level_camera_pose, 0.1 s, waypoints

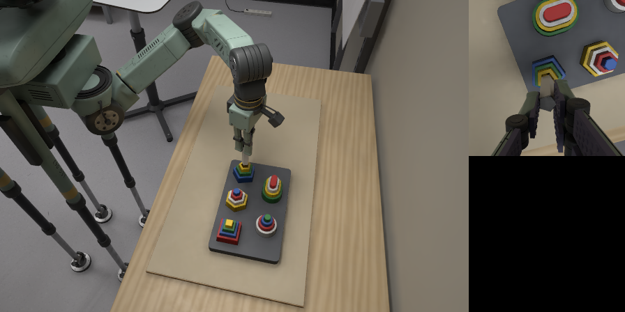R 31 653 550, 0 100 0, -51 0 -86, 14. Base. Camera 820, 0 79 62, 100 0 0
R508663387500600500449500414014 B500500500

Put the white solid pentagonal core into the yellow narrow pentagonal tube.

R508666388500600501450500413008 B501500500
